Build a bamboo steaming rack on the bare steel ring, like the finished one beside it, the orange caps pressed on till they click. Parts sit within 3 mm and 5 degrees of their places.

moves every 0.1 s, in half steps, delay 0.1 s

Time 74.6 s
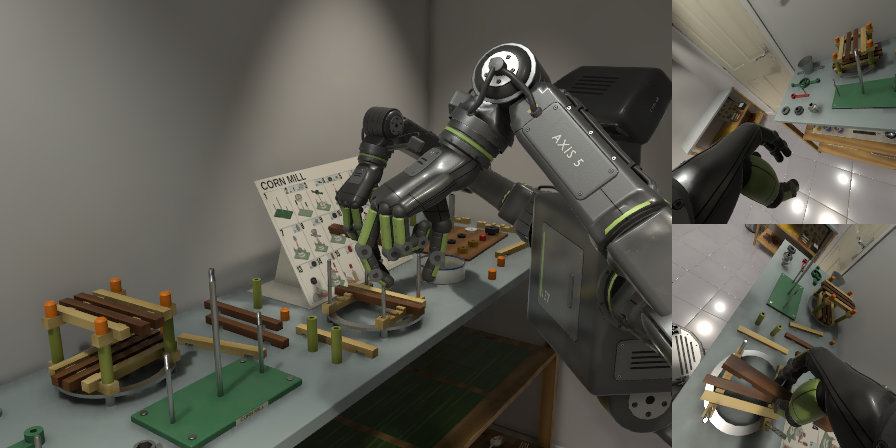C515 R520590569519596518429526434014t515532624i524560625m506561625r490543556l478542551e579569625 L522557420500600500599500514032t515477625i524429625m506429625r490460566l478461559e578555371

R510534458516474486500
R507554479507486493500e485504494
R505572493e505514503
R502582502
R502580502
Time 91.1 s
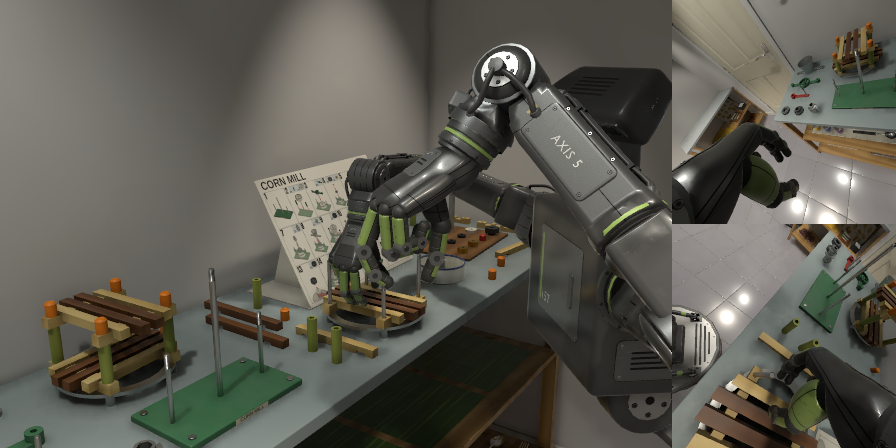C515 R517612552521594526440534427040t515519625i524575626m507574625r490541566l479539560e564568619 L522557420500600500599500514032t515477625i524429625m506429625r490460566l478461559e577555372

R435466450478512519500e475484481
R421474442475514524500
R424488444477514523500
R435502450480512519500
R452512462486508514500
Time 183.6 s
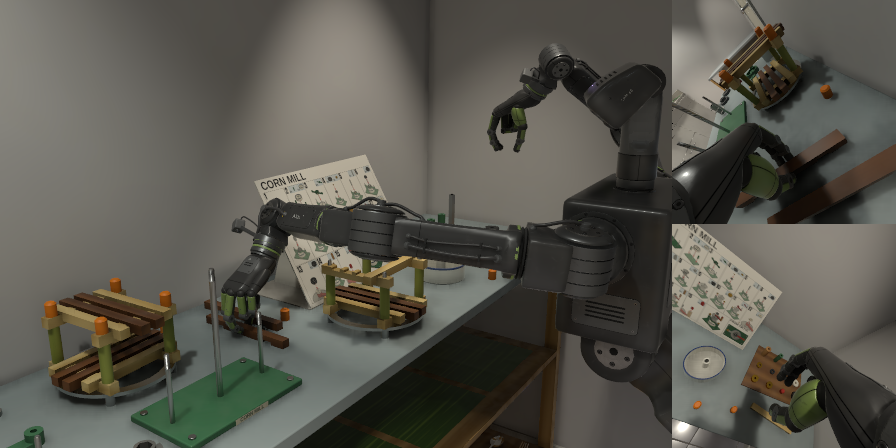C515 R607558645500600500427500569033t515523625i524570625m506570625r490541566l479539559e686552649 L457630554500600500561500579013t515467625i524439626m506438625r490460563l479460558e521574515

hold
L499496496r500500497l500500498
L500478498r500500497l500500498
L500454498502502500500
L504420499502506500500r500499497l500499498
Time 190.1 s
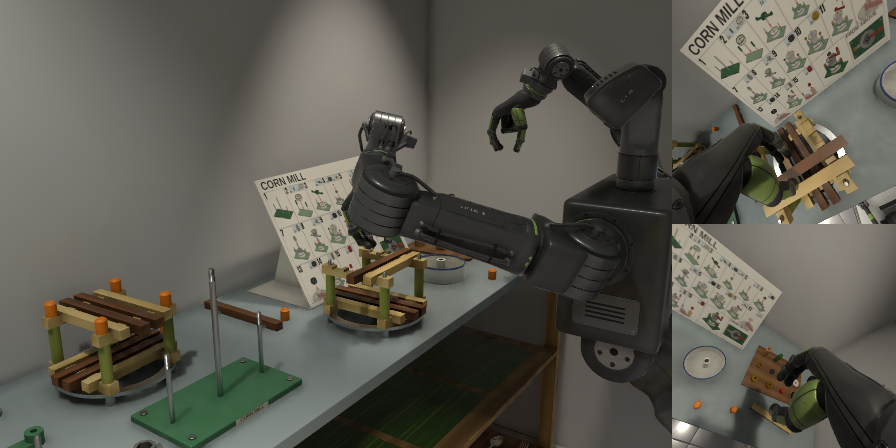C515 R607558645500600500427500569033t515523625i524570625m506570625r490541566l479539559e686552649 L525591569529593476573463443030t515476625i523431626m507430625r490459565l478461560e521555492

L446458477500536500500
L440462472500538500500
L444470473500534500500e501496490
L457478480500524500500
L472482488500516500500
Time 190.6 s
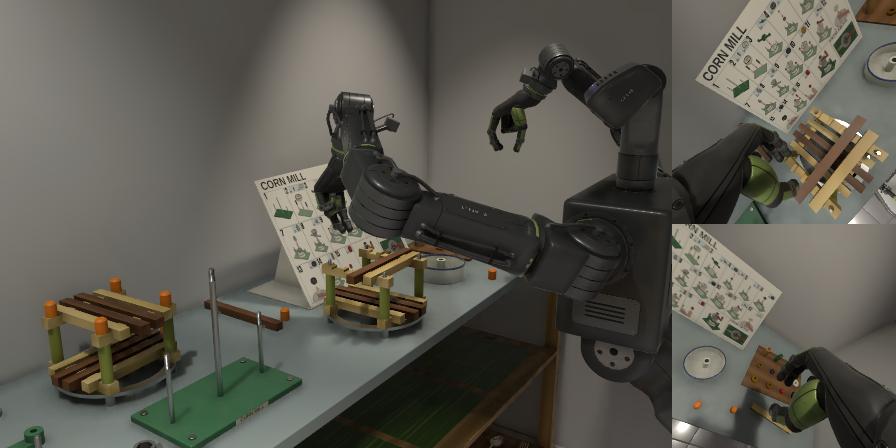C515 R607557645500600500427500569033t515523625i524570625m506570625r490541566l479539559e686552649 L511581563521593469553463424032t515477625i523430626m507429625r490459565l478461560e521554489

L487490494
L497496496
hold
hold
B500501499
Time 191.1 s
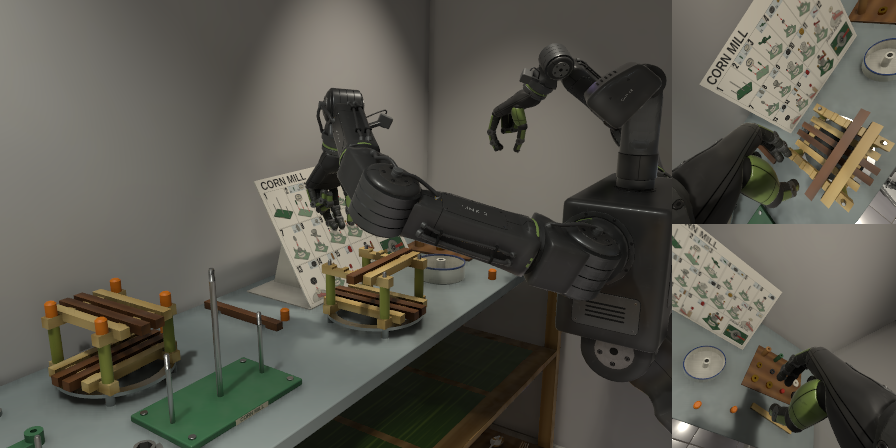C515 R607558645500600500427500569033t515523625i524570625m506570625r490541566l479539559e686552649 L508580562519593468549462422032t515477625i523430626m507429625r490459565l478461560e522554489

B499507491
B496519475
B494534458
B493545445
B492552437
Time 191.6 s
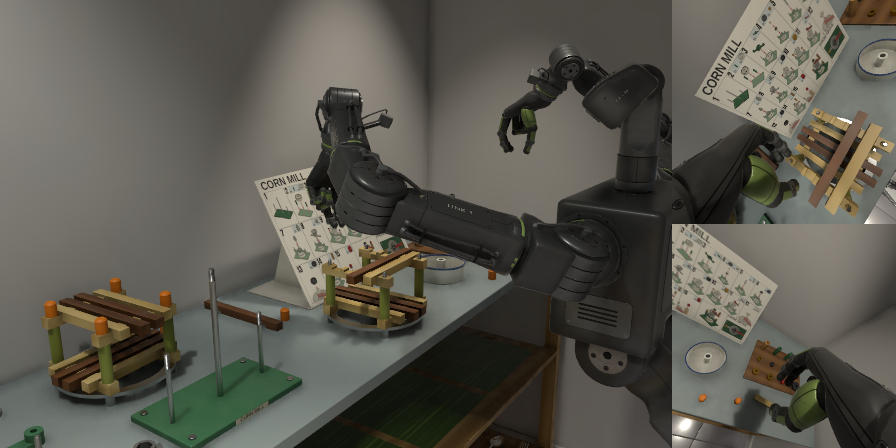C515 R614558639500600500434500575033t515523625i524570625m506570625r490541566l479539559e690552639 L507580565516593466542462418032t515477625i523430626m507429625r490459565l478461560e516554490

B492554433
B493551436
B494544444
B494534457
B496521473
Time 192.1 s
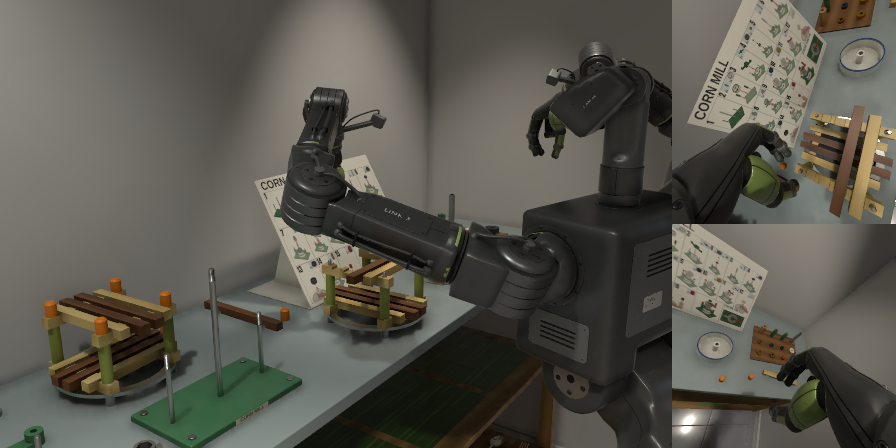C515 R623557619500600500452500588033t515523625i524570625m506570625r490541566l479539559e699552602 L503580570508593464523463410032t515477625i523430626m507429625r490459565l478461560e495554497

hold
hold
hold
hold
hold
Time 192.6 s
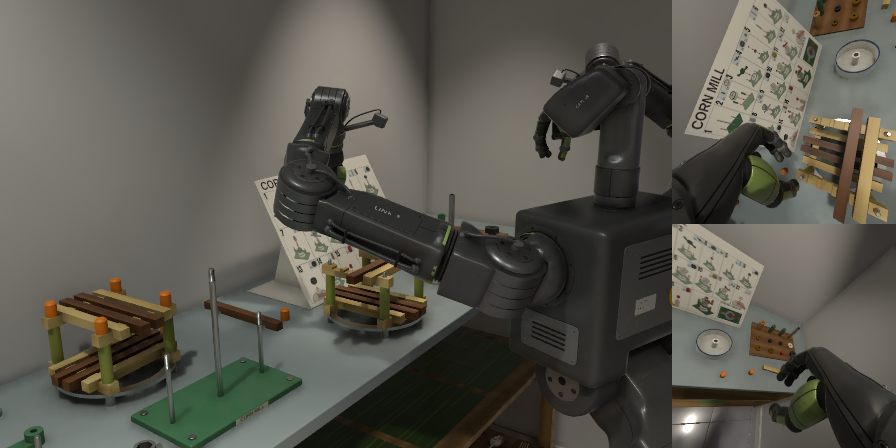C515 R626558617500600500455500589033t515523625i524570625m506570625r490541566l479539559e700552594 L504580573507593463520462410032t515477625i523430626m507429625r490459565l478461560e491554499

hold
hold
hold
hold
L483512496502506500500
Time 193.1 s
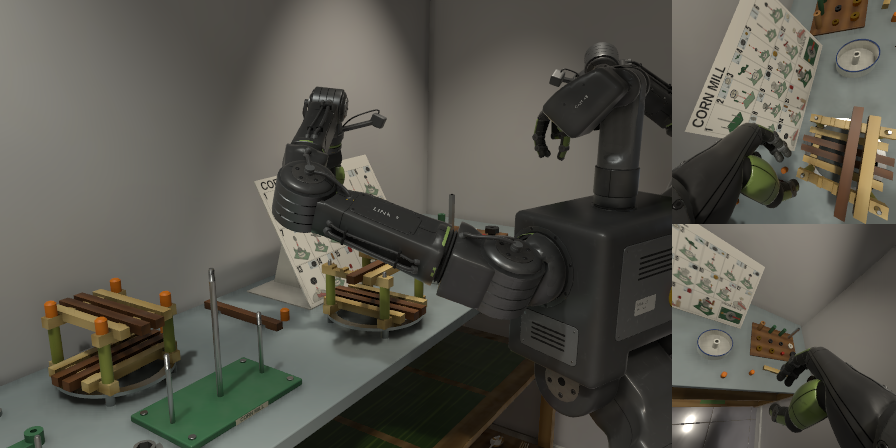C515 R625558616500600500455500589033t515523625i524570625m506570625r490541566l479539559e700552594 L503580572507593463520463409032t515477625i523430626m507429625r490459565l478461560e491554499

L463528495506514501500
L434544491512528500500
L410554490518542500500
L393562486524554499500
L389566487528562496500
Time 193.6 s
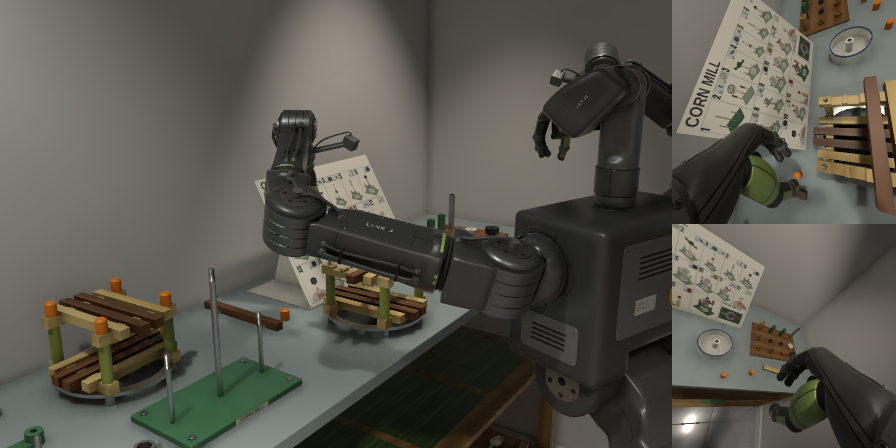C515 R625558616500600500455500589033t515523625i524570625m506570625r490541566l479539559e700552594 L487591571499596472497472404032t515477625i523430626m507429625r490459565l478461560e487562493

L393574486527564492500
L404582489525562491500
L424584492521552491500e502542518
L449580495517542494500e504536528
L469562494512528496500e503528526
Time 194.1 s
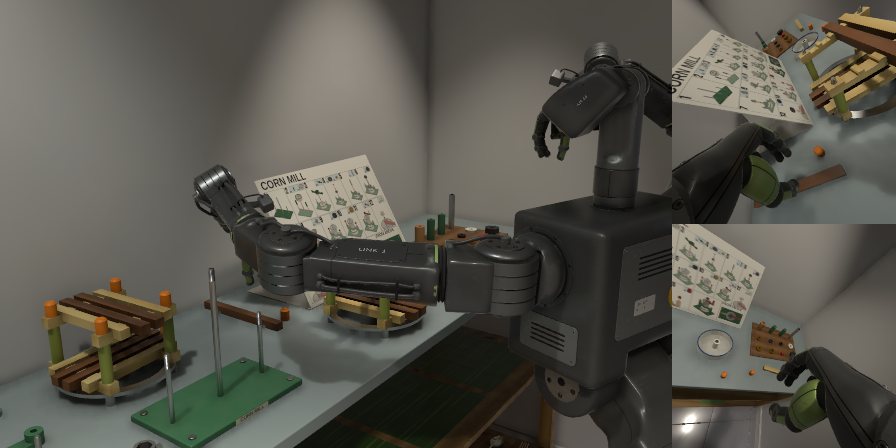C515 R625558616500600500455500589033t515523625i524570625m506570625r490541566l479539559e700552594 L462612570499600496447496415032t515477625i523430626m507429625r490459565l478461560e485576490

L485542496506516497500e505518520
L495518497502508500500
hold
hold
L500498500
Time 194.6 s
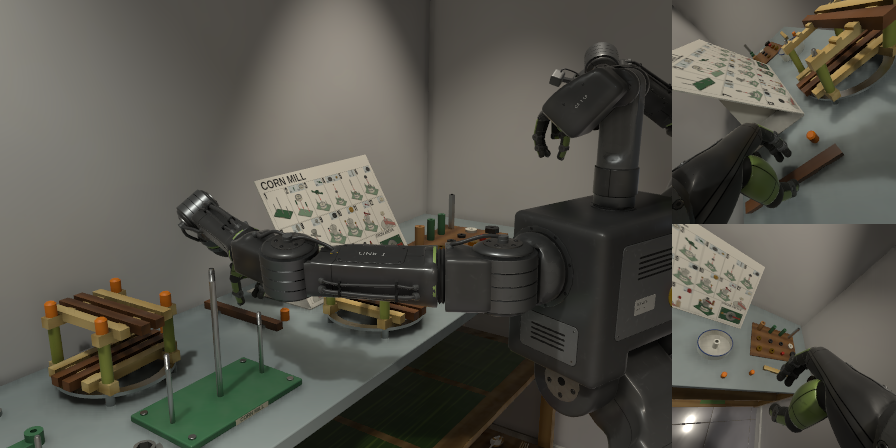C515 R625557616500600500455500589033t515523625i524570625m506570625r490541566l479539559e700552594 L459620569500600500438500422032t515477625i523430626m507429625r490459565l478461560e486580494

hold
hold
hold
hold
hold
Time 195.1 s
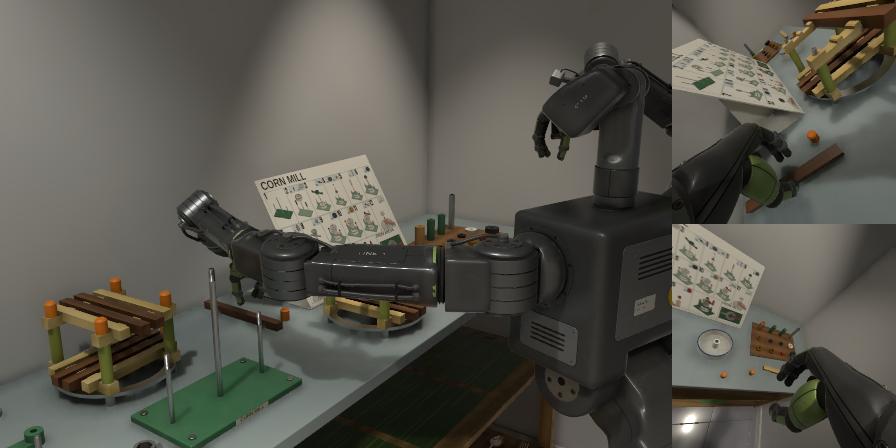C515 R625558616500600500455500589033t515523625i524570625m506570625r490541566l479539559e700552594 L459620570500600500438500421032t515477625i523430626m507429625r490459565l478461560e486580495

hold
hold
L504514497t500494500i500506500m500505500
L503532495
L501542496t500494500i500507500m500505500
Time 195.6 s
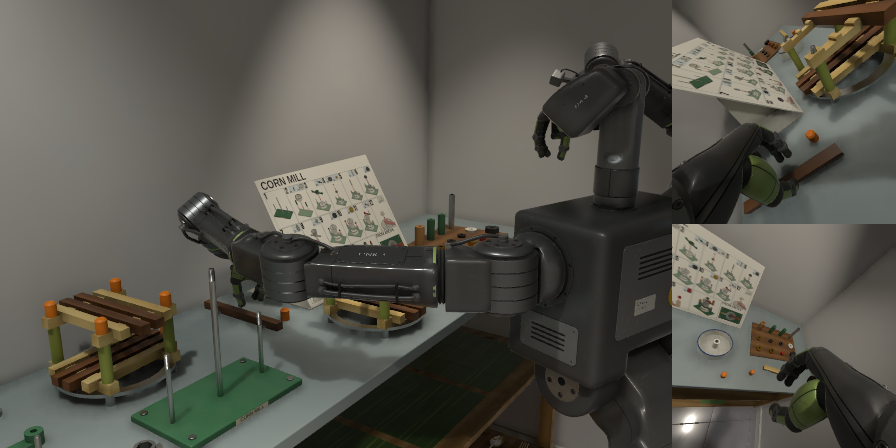C515 R625558616500600500455500589033t515523625i524570625m506570625r490541566l479539559e700552594 L459622569500600500438500421027t515474625i523433626m507432625r490459565l478461560e486581494

L502540498t500495500i500507500m500505500
L502526498t500495500i500506500m500505500
L502510498t500495500i500507500m500505500
Lt500500499i500502499m500505500
Lt500497499i500504499m500501500
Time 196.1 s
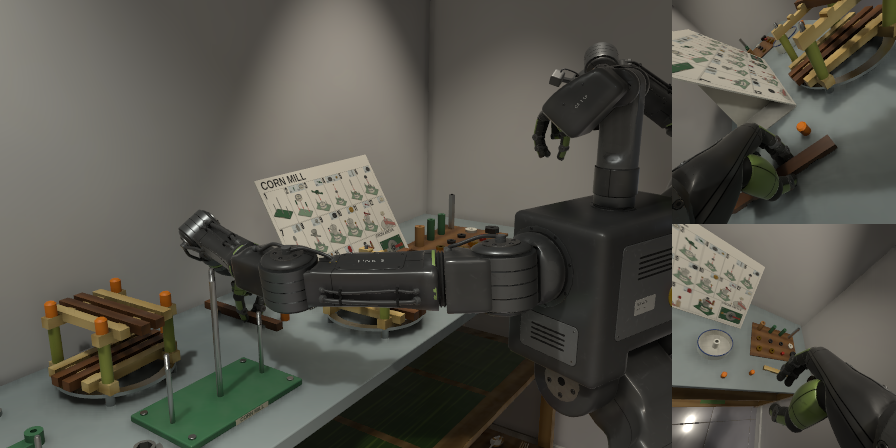C515 R625558616500600500455500589033t515523625i524570625m506570625r490541566l479539559e700552594 L459630569500600500438500421015t515469625i524440627m507439626r490459565l478461560e485585493

Lt500491498i499505498m500502499l501500499
Lt501486496i499507498m499503498r500500497l501500497
Lt501486496
L502498500r500500497
Lt501488497m500505498r500500497l501500498
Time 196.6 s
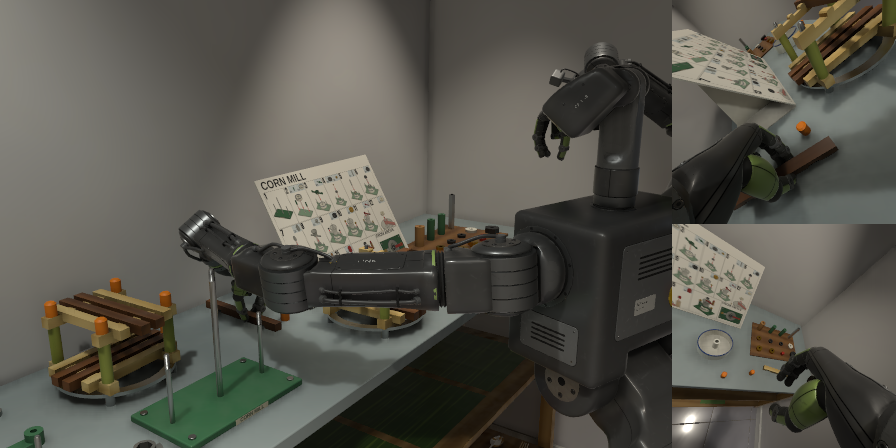C515 R625558616500600500455500589033t515523625i524570625m506570625r490541566l479539559e700552594 L459630569500600500438500421013t515468624i524440626m506439625r490459563l479461557e485585493

Lt502488497l501500498
L502488498
L502470498r500499497l500500498
L502438500500492502500
L508408501496480503500r500499497l500500498
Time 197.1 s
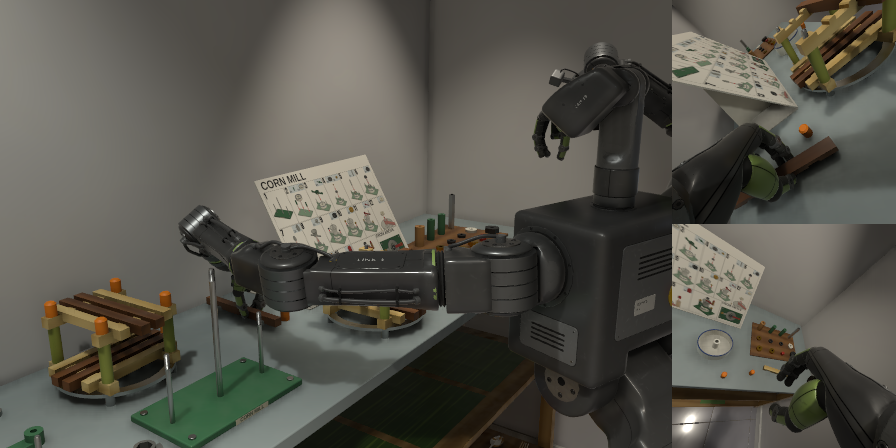C515 R625558616500600500455500589033t515523625i524570625m506570625r490541566l479539559e700552594 L459626569500600500439500421013t515468625i524440626m506439625r490459559l479461554e485584493

L523388503493464505500e494446473
L543382506489448506500r500499498l500499498
L564388508485436506500
L582406511482432504500
L594426511482430502500
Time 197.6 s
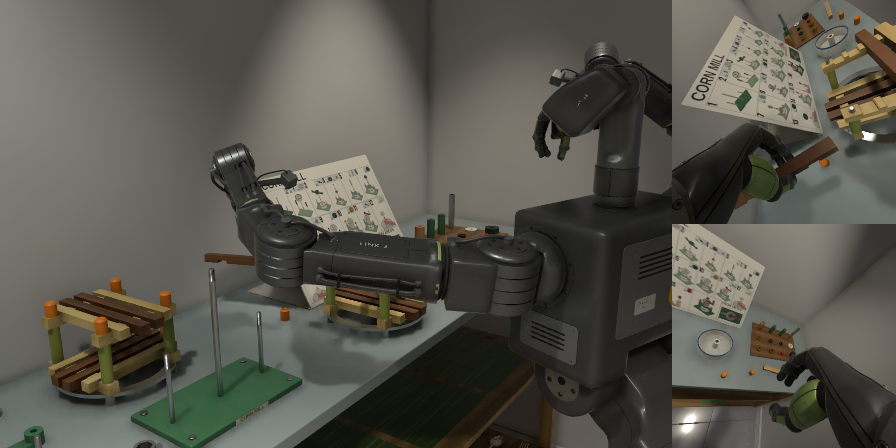C515 R625557616500600500455500589033t515523625i524570625m506570625r490541566l479539559e700552594 L469598570497599489477489403013t515468625i524440626m506439625r490458556l478460552e484571486

L601444515484430500500i498508498r499499499l500499499
L605460514484428498500e516450528
L611472513483428494500
L615486513483428492500
L619500512485430492500
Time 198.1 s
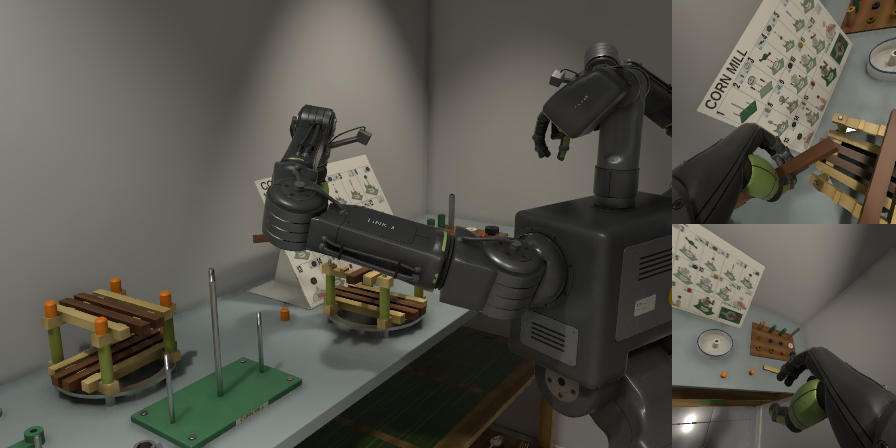C515 R625558616500600500455500589033t515523625i524570625m506570625r490541566l479539559e700552594 L498586573511596475539473412013t515468625i524440627m506439625r489457556l478459551e488559491

L612516511489438491500e526472555
L596530509491448491500
L569536505493462493500
L538538501497478494500
L516528498499488496500
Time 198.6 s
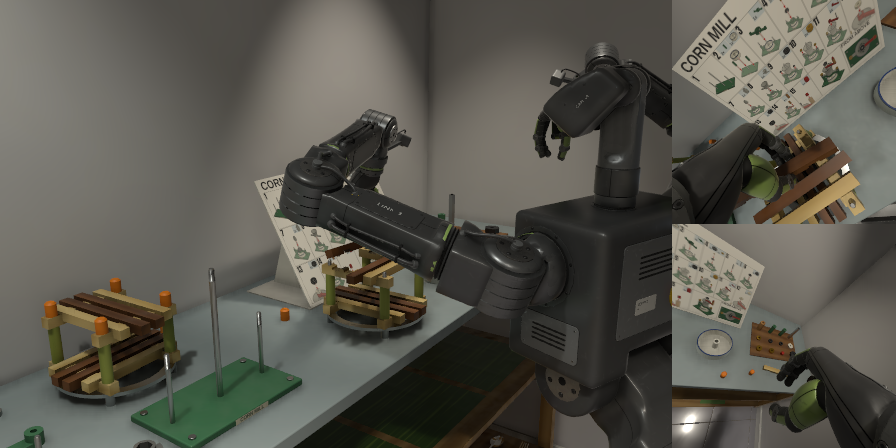C515 R625558617500600500455500589033t515523625i524570625m506570625r490541566l479539559e700552594 L523593576529593475571462441013t515468625i524440627m506439625r489457556l478459551e494553505

hold
hold
hold
hold
Lt503488497i499508497
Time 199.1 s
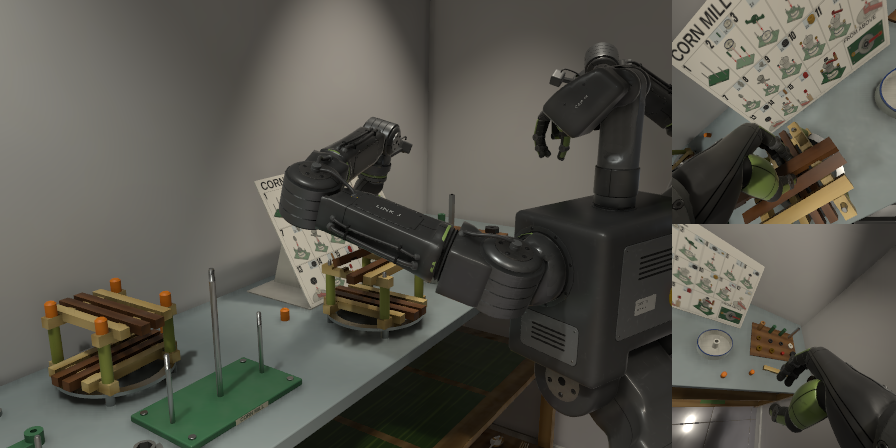C515 R625558617500600500455500589033t515523625i524570625m506570625r490541566l479539559e700552594 L524596576531592476573461444013t515468625i524440627m506439625r489457556l478459551e493555505

hold
hold
L500498498
hold
L498500498
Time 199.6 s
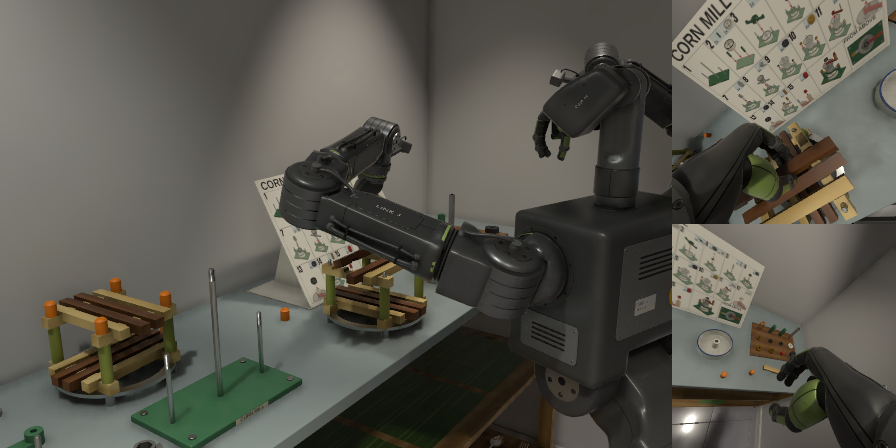C515 R625558617500600500455500589033t515523625i524570625m506570625r490541566l479539559e700552594 L524596576531592476573461444013t515469625i524441626m506439625r489457556l478459551e493555505

hold
hold
hold
L498506498500496500500
L496514499498492498500
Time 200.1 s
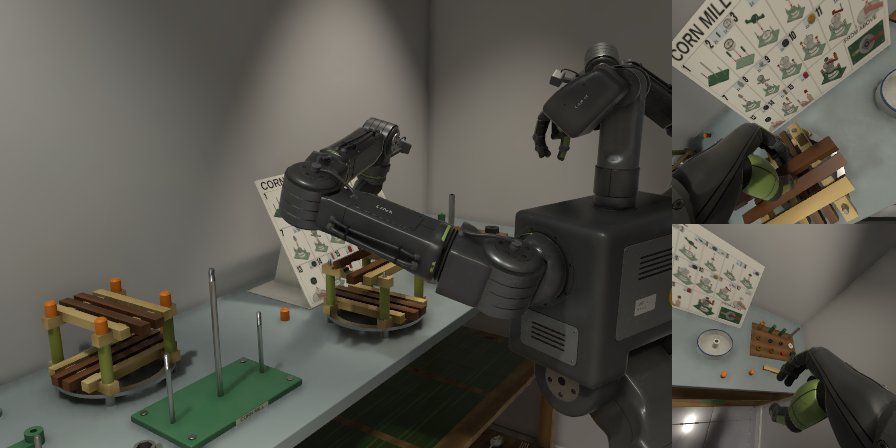C515 R625558617500600500455500589033t515523625i524570625m506570625r490541566l479539559e700552594 L524596576531592476573461444013t515469625i524441626m506439625r489457556l478459551e493555505

L495518497
L497514496500498500500
L497510494
L497506494
L499504496
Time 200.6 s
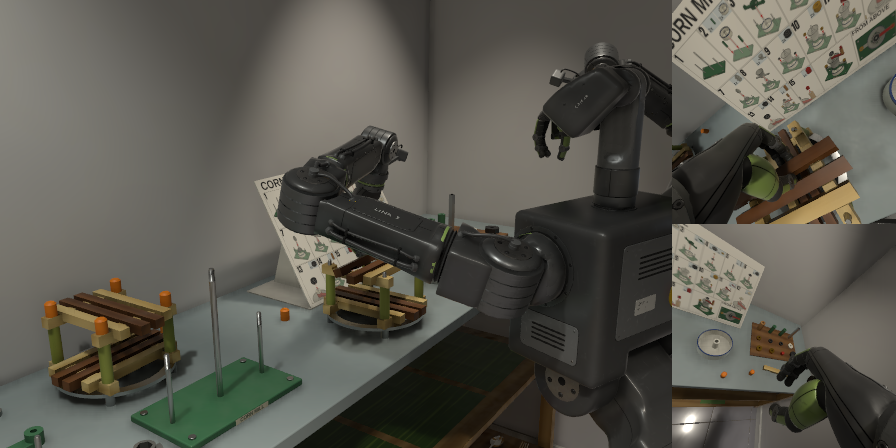C515 R625558617500600500455500589033t515523625i524570625m506570625r490541566l479539559e700552594 L523600576532592477575460447013t515469625i524441626m506439625r489457556l478459551e493557505

L502502500
L500502500
L498500498
hold
L499498496
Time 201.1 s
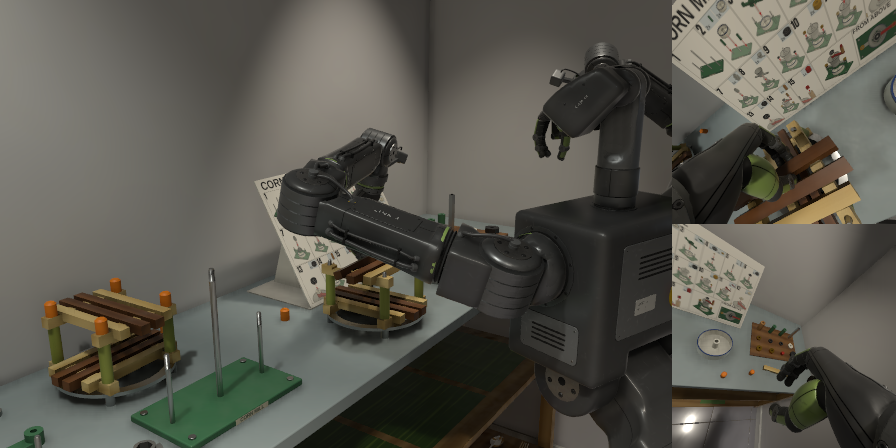C515 R625558617500600500455500589033t515523625i524570625m506570625r490541566l479539559e700552594 L523601576532592477575460447013t516469625i524441626m506440625r489457556l478459551e492558505

hold
hold
L500498498
hold
hold
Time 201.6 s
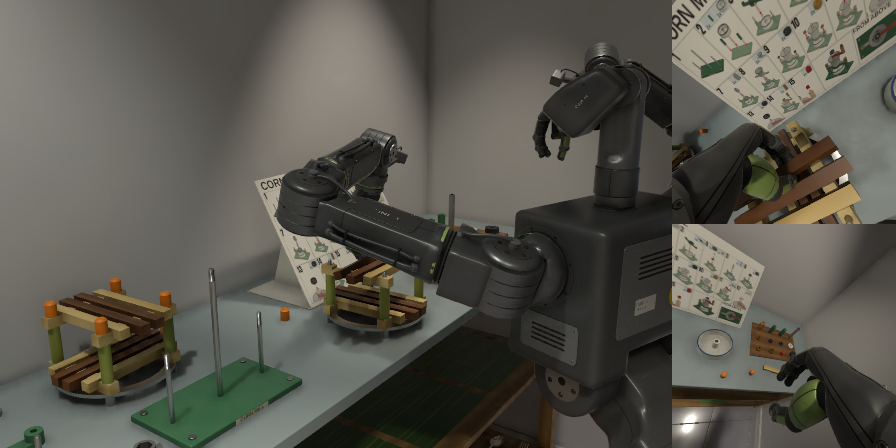C515 R625558617500600500455500589033t515523625i524570625m506570625r490541566l479539559e700552594 L523601576532592477575460447013t516469625i524441626m506440625r489457556l478459551e492558505

L500500498t501494499i499504499m500502499
L498502498502500498500t500499500i500500501m500501500
Lt500502500i500498500m500498500
Lt500503499i500495499m500495500
Lt500507499i500487500m500491500r500501502l500501501
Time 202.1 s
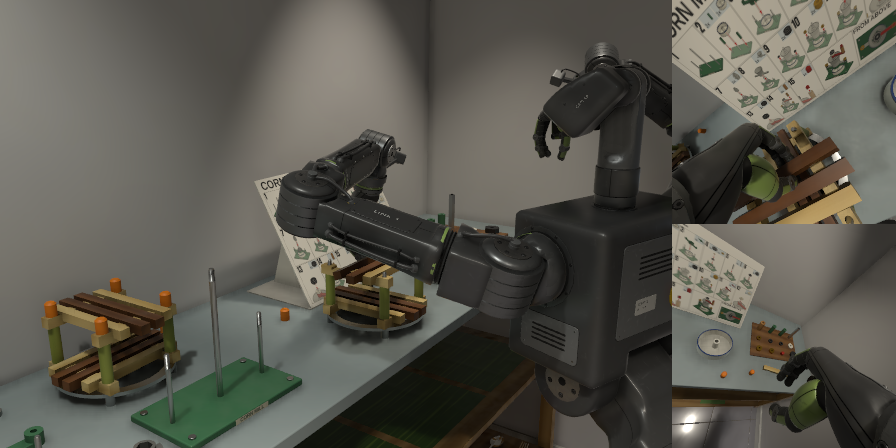C515 R625558616500600500455500589033t515523625i524570625m506570625r490541566l479539559e700552594 L523602576533592477574460447017t515471625i524440626m506439625r489457556l478459551e492558505

L500494498i500491499m500494500r501503503l501503503
L498484500i500496499r500502506l501502505
L496472501i500501499r500501504
L496464501t500499500
L498464500t500498500r500500502l500500502
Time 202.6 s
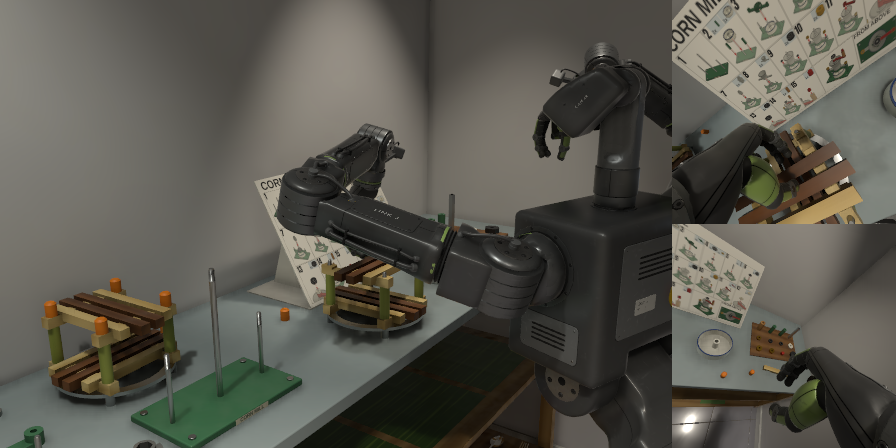C515 R625558617500600500455500589033t515523625i524570625m506570625r490541566l479539559e700552594 L522598576533592477574460447031t515478624i524431625m506432625r490460561l478461556e492557505

L498476500t500497500r500500502
L500490498r500500502
Lr500500502l501500502
Lr500500502
Lr500500502l501500502
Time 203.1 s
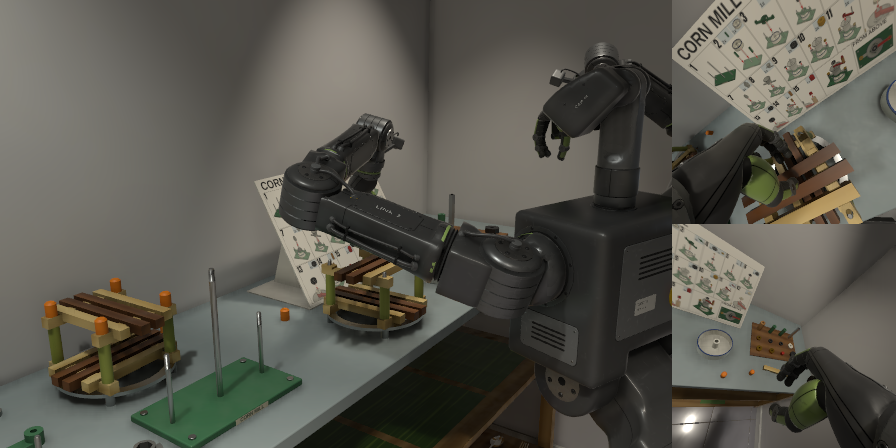C515 R625558617500600500455500589033t515523625i524570625m506570625r490541566l479539559e700552594 L522594577533592477574460447028t515475624i524431625m506432625r490460564l478461558e493555505

Lr500500502
R500500500 L500494498t500502500i500498500m500498500
R500512512500498500500 L499478496502502502500e503486495
R500528530500496500500 L497454490505506505500e507472489
R500548557500494500500 L488428473508510511500
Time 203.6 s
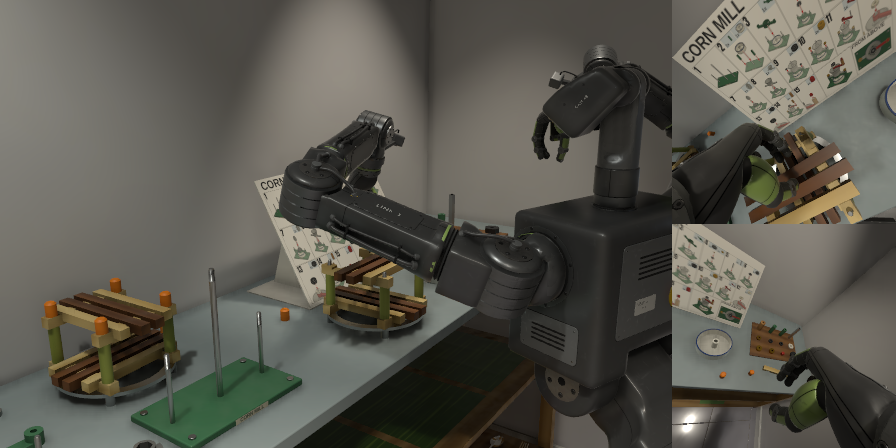C515 R625560619500600500454500589033t515523625i524570625m506570625r490541566l479539559e700553594 L521591576532592478574461445031t515476624i524430625m507430625r490460566l479461560e494554505

R499562581500492500500 L479410452512514516500
R497570597500490500500 L468410426517518520500
R496570603502486502500 L457420407519520522500
R496570605502486502500 L452432396519520522500
R496572605502486500500e486522516 L451440394519520520500
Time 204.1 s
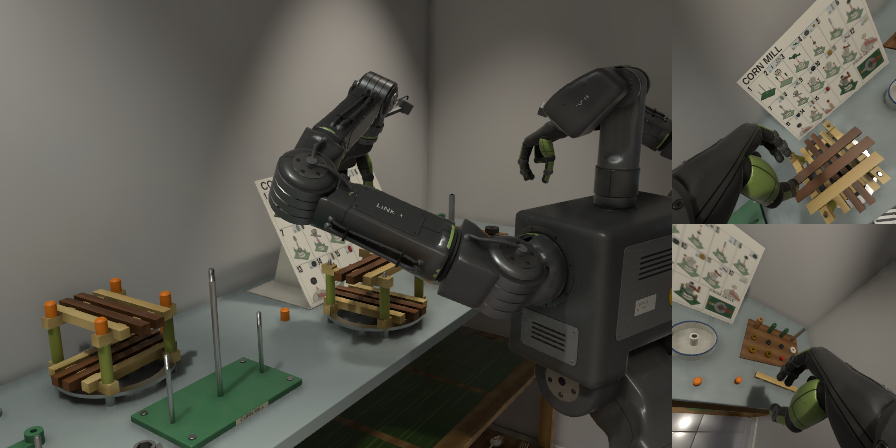C515 R624577643500600499446501584033t515523625i524570625m506570625r490541566l479539559e702562597 L513570560513598488570482430032t515477624i524429625m507430625r490460566l479461560e491548489

R498580603502484500500e482518517 L457446407516518516500
R497588597502484500500e478522519 L463452424512514511500
R498598587502486502500e478528519 L475464447507508507500
R498606573502488502500e478532519 L483474466505504503500
R499600555502490502500e480530517 L492484483502502502500
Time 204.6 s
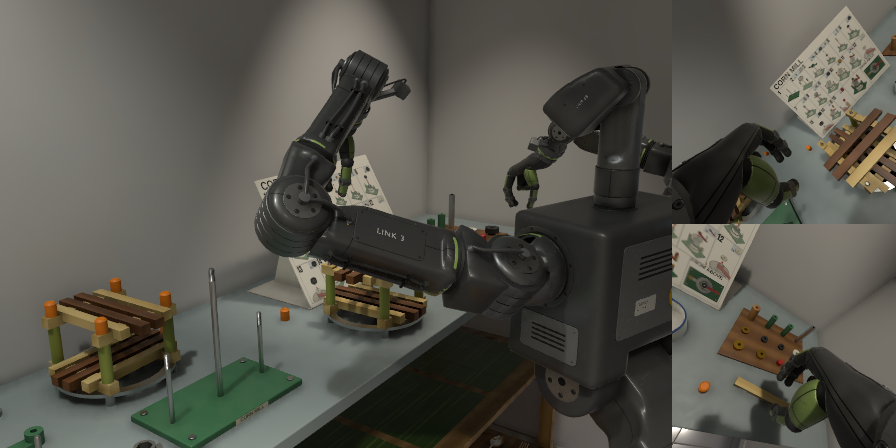C515 R623601669500600499435501576033t515523625i524570625m506570625r490541566l479539559e696568602 L503559540500600500562499421032t515477624i524429625m507430625r490460566l479461560e489553466

R499586536502492500500e487526510
R499564520502494500500e491522507
R499542510500496502500e495516505
R500520502e500508500
hold
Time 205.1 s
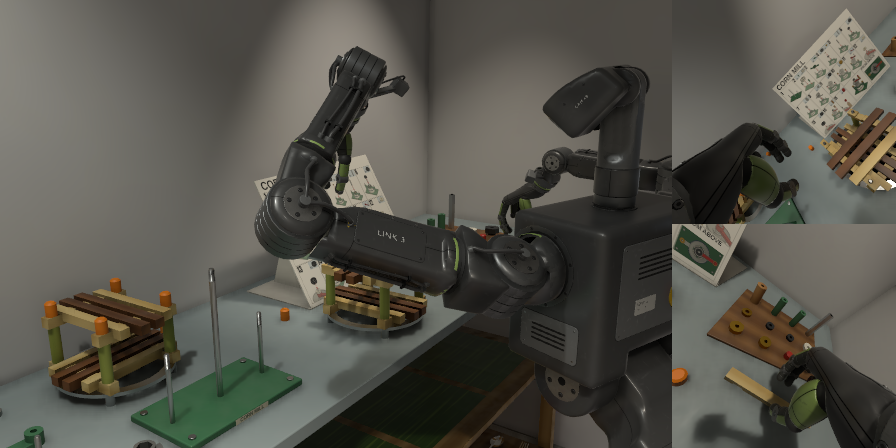C515 R623620677500600499431501572033t515523625i524570625m506570625r490541566l479539559e693574605 L502557539500600500561500421032t515477624i524429625m507430625r490460566l479461560e489554464

R500496498
R500498498
hold
hold
hold
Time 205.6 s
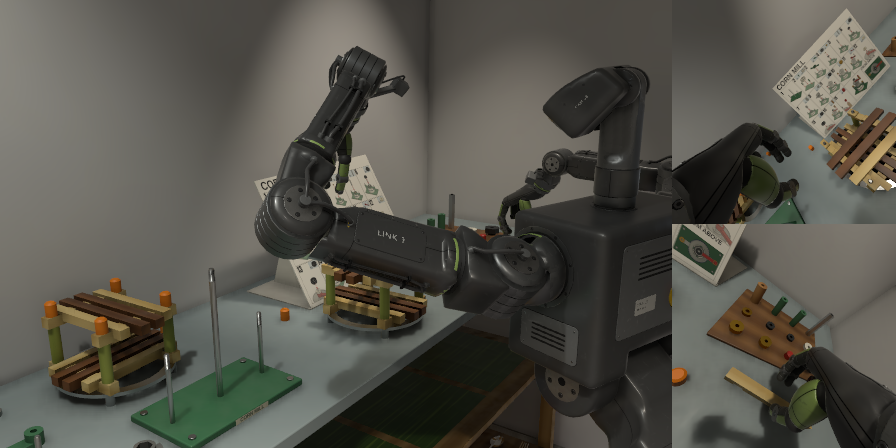C515 R623620677500600500431500572033t515523625i524570625m506570625r490541566l479539559e693574605 L502557539500600500561500421032t515477624i524429625m507430625r490460566l479461560e489554464

R500516498t500506500i500496500m500496500
R500534498502498500500
R500544498i500496500m500496500
R500540498t500505500i500496500m500496500
R500526498500500500500t500504500i500496500m500496500
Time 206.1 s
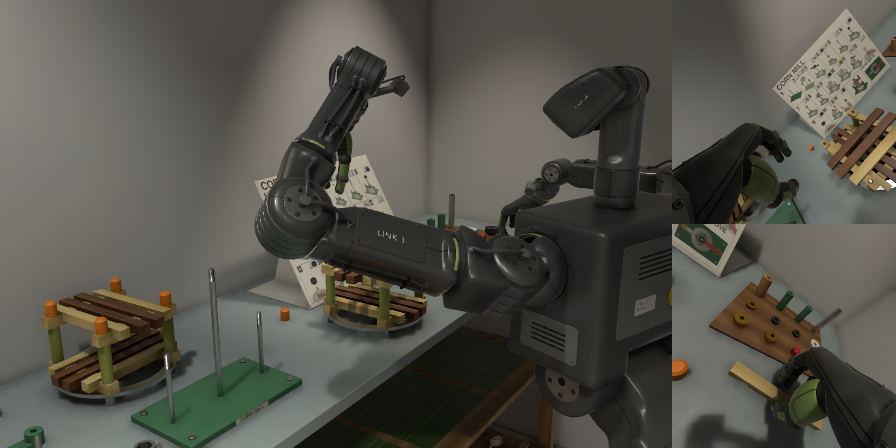C515 R623627677500600500430500571023t515528625i524566625m506566625r490541566l479539559e693577605 L502557539500600500561500421032t515477624i524429625m507430625r490460566l479461560e489554464

Rt500504500i500496500m500496500
R500498498t500505500i500495500m500496500
Rt500500499i500495500m500496500
Rt500504498i500499499m500499499
R502498500t501510497i499498499m500498499r500500498l500501498
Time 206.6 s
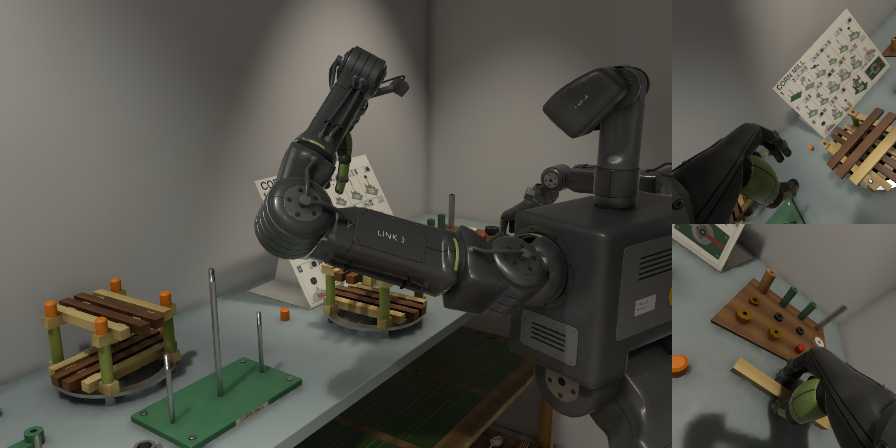C515 R623630676500600500430500571016t515530625i524561626m506561625r490541566l479539559e693578605 L502557539500600500561500421032t515477624i524429625m507430625r490460566l479461560e489554464

Rt501513497i499498499r500500497l501500497
Rt501510498m500497499l501501497
Ri499495499m500495498r500500497l501501497
R500498498i499494498r500500497
R500490498l500500498
